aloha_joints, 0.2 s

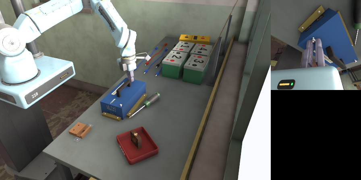R joints 108 -71 113 109 62 69 67, 501 239 75, 9 -1 -100, 88 -47 8, 7. Torso joints 579. Camera 916 -495 582, -39 73 -56, 89 45 -4
[1.885, -1.246, 1.967, 1.910, 1.078, 1.199, 1.170, 0.10, 0.579]

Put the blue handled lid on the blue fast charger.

[1.874, -1.252, 1.967, 1.908, 1.068, 1.185, 1.418, 0.08, 0.580]
